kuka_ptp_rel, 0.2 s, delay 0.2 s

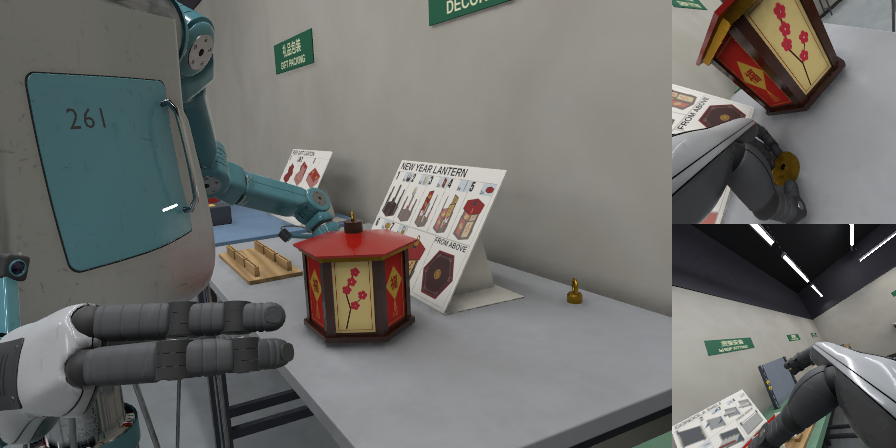R joints -32 14 0 125 32 10 44, 380 -224 265, 78 61 -13, 60 -68 43, 96, tips 15 -12 123, 21 106 124, 4 106 125. L joints -28 36 44 61 90 -68 -96, 148 595 -4, 0 0 -100, -91 42 0, 23, tips 16 -20 106, 17 -72 107, 6 -44 74. Torso joints 458. Base. Camera 534 -475 385, -34 92 -19, 94 33 -7

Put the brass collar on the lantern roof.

L: PTP_REL {A1 -0.94, A2 0.01, A3 0.55, A4 1.66, A5 0.03, A6 -0.25, A7 1.20}
L: GRIP(7.1)
L: SET_index({index_x 0.1, index_y 1.2, index_z 0.7})
L: SET_middle({middle_x 0.0, middle_y -0.1, middle_z -2.5})
